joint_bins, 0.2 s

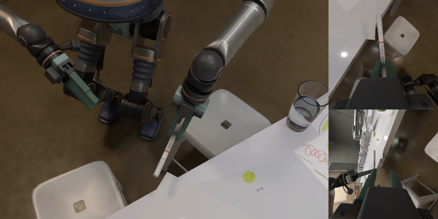R joints 68 9 -87 87 -122 27 -85, 462 212 123, 27 85 -46, -3 -47 -88, 34. L joints 32 85 -41 101 91 -63 15, 430 435 69, 30 -18 -94, 3 -98 20, 12. Torso joints 280. Camera 856 593 823, -53 -23 -82, -41 91 0

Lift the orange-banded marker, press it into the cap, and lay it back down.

128 128 128 128 129 128 128 109 135 116 131 100 111 114 132 0 128
